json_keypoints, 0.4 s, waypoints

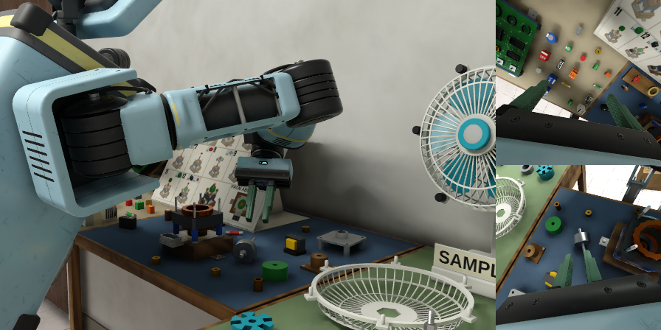R 443 -173 79, -50 -36 -79, -59 81 1, 22. L 402 333 171, 0 0 -100, 35 -94 0, 110. Base. Camera -301 -998 371, 65 74 -17, 76 -65 1
{"right": {"points": [503.1, -130.2, 174.3, 455.8, -190.2, 79.4, 431.0, -156.3, 79.6]}, "left": {"points": [402.0, 332.1, 290.7, 424.5, 271.7, 170.4, 379.5, 393.7, 171.0]}, "base": [0.0, 0.0, 0.000]}

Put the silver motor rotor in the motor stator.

{"right": {"points": [496.2, -120.4, 123.3, 449.1, -180.6, 28.4, 424.2, -146.6, 28.6]}, "left": {"points": [402.1, 332.4, 290.8, 424.6, 272.0, 170.6, 379.6, 394.0, 171.1]}, "base": [-0.2, 0.1, 0.000]}
